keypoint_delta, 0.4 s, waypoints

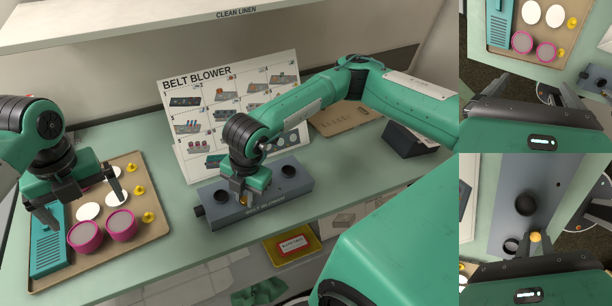R 18 547 391, 0 100 0, 83 0 -56, 23. L -288 423 288, 0 100 0, 85 0 52, 110. Base. Camera 610, -3 70 71, 100 4 0

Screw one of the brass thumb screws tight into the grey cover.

R499499502487500454516500540 L500500500500500500500500500 B500499501
